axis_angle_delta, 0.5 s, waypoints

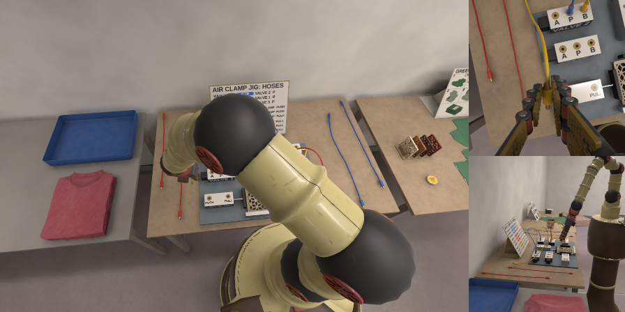R 490 223 249, 29 -11 -95, -35 -94 0, 15. Base. Camera 42 177 1104, 49 -15 -86, -29 -96 0

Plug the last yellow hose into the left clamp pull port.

position: -2.8 -11.4 -2.3; rotation: -0.40 -0.90 -0.16 20.1; gripper: 0.0
base: 0.0 0.0 0.0
